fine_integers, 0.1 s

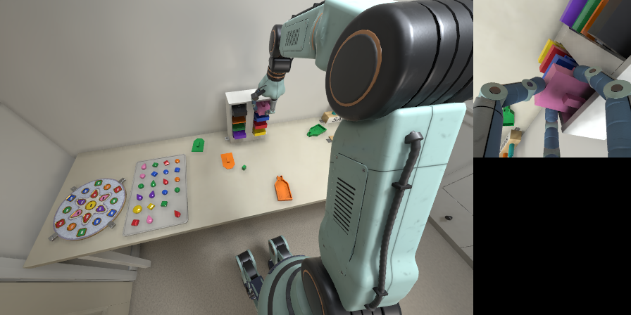R 525 -132 213, 19 -2 -98, 97 -14 19, 47, tips 0 -18 145, 35 18 151, -33 18 151. Base. Camera 49 183 612, 57 -22 -79, -37 -93 0
52549,-13240,21314,22676,19611,2002,4728,0,-1795,14485,3454,1774,15072,-3349,1826,15139,0,0,0

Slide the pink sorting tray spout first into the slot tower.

52545,-13263,21308,22683,19603,2019,4873,0,-1151,14542,4004,2074,15072,-3899,2126,15139,6,10,-1
